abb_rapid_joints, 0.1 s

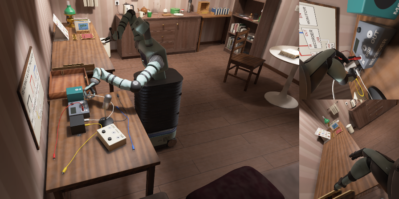R joints 12 145 19 141 120 -108 -100, 423 -362 296, 87 -33 -36, -46 -80 -39, 81, tips 13 -10 103, 18 89 104, 3 90 105. L joints 69 55 -40 90 59 -116 64, 657 361 123, -2 62 -78, -99 -9 -4, 5, tips 15 -26 90, 15 -51 92, 6 -38 52. Torso joints 153. Base. Camera 720 1730 998, -30 -78 -55, -94 33 4
T_ROB_R: MoveAbsJ [12.3,144.7,19.3,141.5,120.1,-108.4,-99.9], vmax, fine, tool0;
T_ROB_R: g_MoveTo 80.6;
T_ROB_R: Set_thumb [12.7,-10.4,103.3];
T_ROB_R: Set_index [17.8,89.0,104.3];
T_ROB_R: Set_middle [3.4,89.7,105.3];
T_ROB_L: MoveAbsJ [68.7,54.8,-39.6,89.8,58.8,-115.7,64.3], vmax, fine, tool0;
T_ROB_L: g_MoveTo 5.1;
T_ROB_L: Set_thumb [14.9,-26.4,90.4];
T_ROB_L: Set_index [15.3,-50.5,91.6];
T_ROB_L: Set_middle [5.5,-37.6,52.3];
Set_torso [153.3];
Set_base [0.0,0.0,0.0];

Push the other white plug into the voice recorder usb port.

T_ROB_R: MoveAbsJ [12.4,144.7,19.3,141.5,120.1,-108.4,-99.9], vmax, fine, tool0;
T_ROB_R: Set_thumb [12.6,-10.3,103.3];
T_ROB_R: Set_middle [3.4,89.6,105.3];
T_ROB_L: MoveAbsJ [72.7,49.9,-45.6,82.0,50.9,-113.3,59.3], vmax, fine, tool0;
T_ROB_L: g_MoveTo 0.0;
T_ROB_L: Set_thumb [17.5,-46.1,78.3];
T_ROB_L: Set_index [19.4,-31.3,78.4];
